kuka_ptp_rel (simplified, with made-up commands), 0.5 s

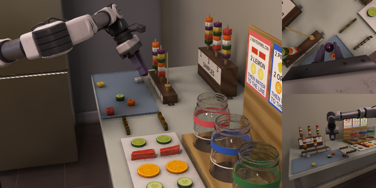R joints 37 107 -86 114 -104 88 93, 761 133 147, 49 -13 -86, -25 -97 0, 28. Torso joints 624. Base. Camera 839 -1265 643, -6 92 -39, 100 5 -4

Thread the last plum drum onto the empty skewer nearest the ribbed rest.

PTP_REL {A1 -3.67, A2 0.56, A3 5.29, A4 -11.34, A5 5.17, A6 -5.40, A7 -26.53}
GRIP(25.8)
